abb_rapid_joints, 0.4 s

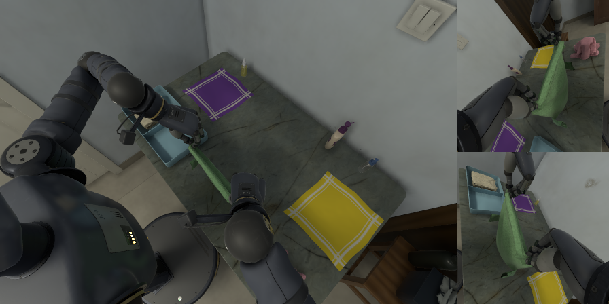R joints 94 59 -69 137 88 -74 35, 386 -124 351, 0 0 -100, 70 71 0, 0, tips 16 39 125, 22 52 126, 6 54 127, -13 47 121, -27 49 109. L joints 83 48 -58 136 81 -85 42, 385 89 351, 0 0 -100, -71 70 0, 0, tips 14 -48 123, 21 -58 125, 2 -51 125, -12 -49 121, -27 -50 109. Torso joints 692. Base. Camera 289 -210 876, 27 35 -90, 76 -65 -2
T_ROB_R: MoveAbsJ [93.9,59.2,-69.4,136.9,87.8,-74.1,35.3], vmax, fine, tool0;
T_ROB_R: g_MoveTo 0.0;
T_ROB_R: Set_thumb [15.5,39.0,125.2];
T_ROB_R: Set_index [22.0,52.5,126.2];
T_ROB_R: Set_middle [5.7,54.3,127.2];
T_ROB_R: Set_ring [-12.5,46.8,121.5];
T_ROB_R: Set_little [-27.3,49.1,109.5];
T_ROB_L: MoveAbsJ [83.4,47.8,-57.9,136.3,81.5,-84.8,41.8], vmax, fine, tool0;
T_ROB_L: g_MoveTo 0.0;
T_ROB_L: Set_thumb [14.5,-47.6,122.9];
T_ROB_L: Set_index [20.8,-57.6,125.4];
T_ROB_L: Set_middle [2.3,-50.9,125.0];
T_ROB_L: Set_ring [-12.5,-48.5,121.1];
T_ROB_L: Set_little [-27.3,-49.9,109.5];
Set_torso [691.8];
Set_base [0.0,0.0,0.0];

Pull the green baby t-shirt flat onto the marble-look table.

T_ROB_R: MoveAbsJ [92.0,60.9,-69.9,141.5,85.3,-73.1,38.2], vmax, fine, tool0;
T_ROB_R: g_MoveTo 0.4;
T_ROB_R: Set_thumb [20.9,83.3,98.7];
T_ROB_R: Set_index [18.0,26.7,112.8];
T_ROB_R: Set_middle [4.9,37.9,118.4];
T_ROB_R: Set_ring [-12.5,47.6,121.6];
T_ROB_R: Set_little [-27.1,49.5,109.4];
T_ROB_L: MoveAbsJ [80.9,49.1,-58.4,140.5,79.2,-83.5,44.1], vmax, fine, tool0;
T_ROB_L: Set_thumb [21.0,-83.2,99.1];
T_ROB_L: Set_index [19.6,-34.8,115.1];
T_ROB_L: Set_middle [4.7,-38.8,118.6];
T_ROB_L: Set_ring [-12.5,-48.6,121.1];
T_ROB_L: Set_little [-27.2,-49.9,109.5];
